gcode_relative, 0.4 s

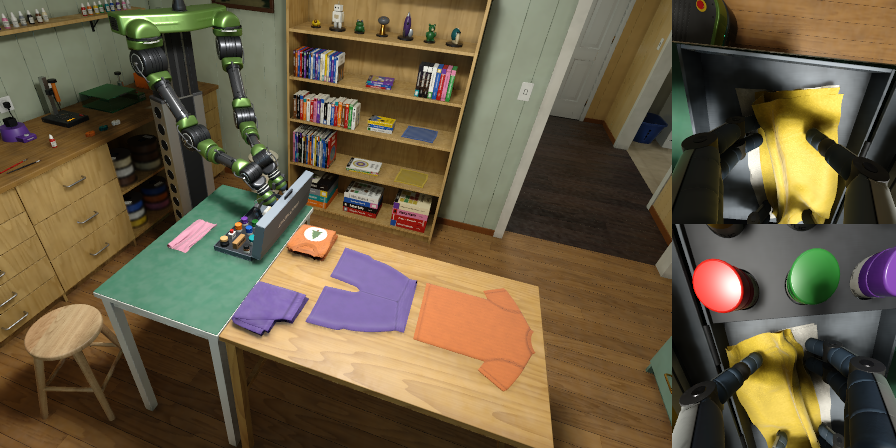R 729 -156 826, -1 0 -100, -94 -33 1, 46, tips 0 -32 146, 12 31 147, -12 31 147. L 668 -31 825, -1 0 -100, 94 33 -1, 46, tips 0 33 145, 12 -30 147, -12 -30 147. Base. Camera 1856 -1167 1895, -48 66 -58, 78 62 6

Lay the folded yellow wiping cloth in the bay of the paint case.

T1 G91 G1 X-6.1 Y-2.3 Z-0.9 A0.0 B0.0 C0.0 S69.3
T1 M100 (thumb) 0.0 -5.7 -0.6
T1 M100 (middle) 0.0 -1.2 -0.3
T2 G91 G1 X-5.6 Y-1.4 Z-0.2 A0.0 B0.0 C0.0 S61.1
T2 M100 (thumb) 0.0 -1.0 0.5
